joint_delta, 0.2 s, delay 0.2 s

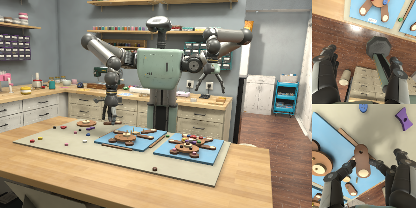R joints 113 28 -125 100 -63 16 -58, 541 -167 943, 0 0 -100, -79 -62 0, 30, tips 0 -29 145, 23 78 145, 0 19 146, -23 78 145. L joints 167 60 -145 130 -84 34 -125, 373 351 1133, 0 0 -100, 0 -100 0, 126, tips 0 76 145, 23 -74 147, 0 -74 147, -23 -74 147. Torso joints 744. Base. Camera 1864 349 1324, -96 -20 -19, -21 98 4

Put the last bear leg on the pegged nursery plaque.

R530446481559550501258485t500518495i500501500m500478491r500500500 L501499501499499502499500 T499 B500500500
